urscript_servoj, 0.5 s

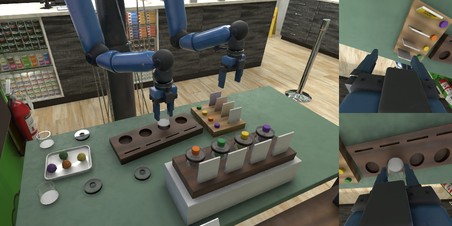R joints -25 7 97 0 -104 28, 442 -50 958, 0 -1 -100, -6 -100 1, 48. L joints 12 7 108 0 -114 -12, 455 296 1012, 0 0 -100, 0 -100 0, 94. Torso joints 830. Base. Camera 1057 -446 1466, -68 47 -56, 56 83 1
servoj([-0.4330, 0.1230, 1.6976, -0.0071, -1.8188, 0.4946]) # right
rq_move(124) # right
servoj([0.2112, 0.1178, 1.8788, -0.0004, -1.9968, -0.2120]) # left
rq_move(0) # left
set_torso([0.830])
set_base([0.000, 0.000, 0.0000])

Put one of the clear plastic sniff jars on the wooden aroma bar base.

servoj([-0.4486, 0.1049, 1.6858, 0.0023, -1.7877, 0.5135]) # right
rq_move(150) # right
servoj([0.2115, 0.1170, 1.8800, -0.0002, -1.9967, -0.2122]) # left
